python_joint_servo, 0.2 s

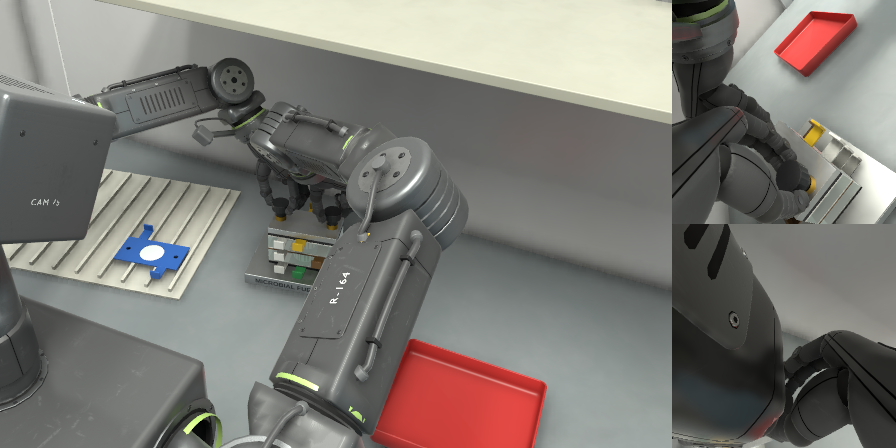R joints 113 7 -122 75 82 -73 100, 629 -44 924, 0 0 -100, 85 -53 0, 24, tips 13 21 105, 20 58 105, 5 57 105, -8 34 55, -18 33 50. L joints 93 17 -91 51 126 -74 -65, 615 38 925, 0 -1 -100, 7 100 -1, 24, tips 12 -20 105, 20 -58 105, 5 -57 105, -8 -34 56, -18 -33 50. Torso joints 616. Base. Camera -169 -349 1575, 74 27 -62, 38 -92 4
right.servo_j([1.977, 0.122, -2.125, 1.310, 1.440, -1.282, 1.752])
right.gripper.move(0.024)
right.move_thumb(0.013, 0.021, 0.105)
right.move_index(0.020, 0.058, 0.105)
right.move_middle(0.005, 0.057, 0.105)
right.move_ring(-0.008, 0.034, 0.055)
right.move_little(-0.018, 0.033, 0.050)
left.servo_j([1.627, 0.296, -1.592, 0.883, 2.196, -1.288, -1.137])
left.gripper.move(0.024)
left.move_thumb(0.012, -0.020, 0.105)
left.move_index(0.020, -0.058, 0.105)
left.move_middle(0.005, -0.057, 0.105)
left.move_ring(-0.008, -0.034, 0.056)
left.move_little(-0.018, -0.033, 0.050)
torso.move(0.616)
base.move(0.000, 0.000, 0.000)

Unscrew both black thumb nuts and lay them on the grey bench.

right.servo_j([1.981, 0.181, -2.114, 1.377, 1.394, -1.183, 1.627])
right.gripper.move(0.008)
right.move_thumb(0.013, 0.024, 0.105)
right.move_index(0.020, 0.056, 0.105)
right.move_middle(0.005, 0.054, 0.105)
right.move_ring(-0.008, 0.034, 0.054)
right.move_little(-0.017, 0.033, 0.050)
left.servo_j([1.650, 0.365, -1.630, 1.032, 2.139, -1.144, -0.910])
left.gripper.move(0.008)
left.move_thumb(0.012, -0.024, 0.104)
left.move_index(0.020, -0.055, 0.105)
left.move_middle(0.006, -0.053, 0.105)
